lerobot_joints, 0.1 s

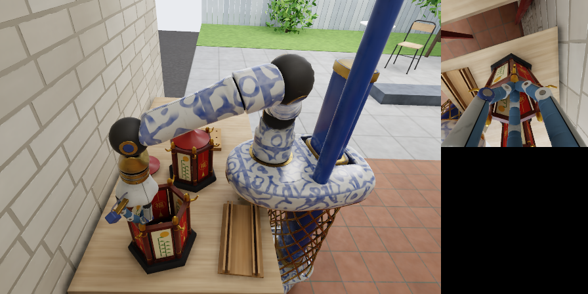R joints -72 48 -62 91 43 65 56, 496 262 239, 6 -3 -100, 58 -81 6, 0, tips 0 -7 148, 8 5 148, -7 4 148. Torso joints 592. Base. Camera 387 682 765, -16 -79 -60, -99 16 4
{"j1.pos": -72.4, "j2.pos": 48.3, "j3.pos": -62.2, "j4.pos": 91.3, "j5.pos": 43.0, "j6.pos": 65.1, "j7.pos": 56.2, "grip.pos": 0, "thumb_x.pos": 0.0, "thumb_y.pos": -6.5, "thumb_z.pos": 147.7, "index_x.pos": 7.7, "index_y.pos": 4.7, "index_z.pos": 147.8, "middle_x.pos": -7.0, "middle_y.pos": 4.5, "middle_z.pos": 148.0, "t1.pos": 591.7, "forward.pos": 0.0, "left.pos": 0.0, "turn_left.pos": 0.0}

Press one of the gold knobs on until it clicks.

{"j1.pos": -72.4, "j2.pos": 48.3, "j3.pos": -62.2, "j4.pos": 91.3, "j5.pos": 43.0, "j6.pos": 65.2, "j7.pos": 56.2, "grip.pos": 0, "thumb_x.pos": 0.0, "thumb_y.pos": -1.5, "thumb_z.pos": 145.7, "index_x.pos": 4.4, "index_y.pos": 2.4, "index_z.pos": 144.9, "middle_x.pos": -2.0, "middle_y.pos": 0.5, "middle_z.pos": 145.0, "t1.pos": 591.7, "forward.pos": 0.0, "left.pos": 0.0, "turn_left.pos": 0.0}
